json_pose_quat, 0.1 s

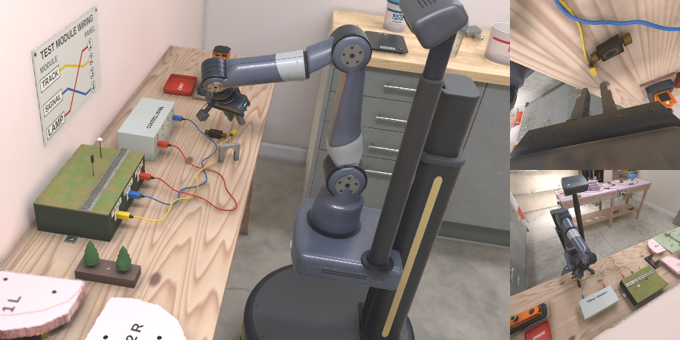R 390 -77 60, -21 -56 -80, 94 -34 0, 22. Base. Camera 225 1281 771, 6 -84 -54, -99 -13 10
{"arm": {"position": [0.390, -0.077, 0.060], "rotation": [0.181, 0.776, 0.545, -0.260], "gripper": 0.022}, "base": [0.000, 0.000, 0.000]}

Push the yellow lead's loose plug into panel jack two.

{"arm": {"position": [0.392, -0.078, 0.044], "rotation": [0.173, 0.784, 0.540, -0.252]}}
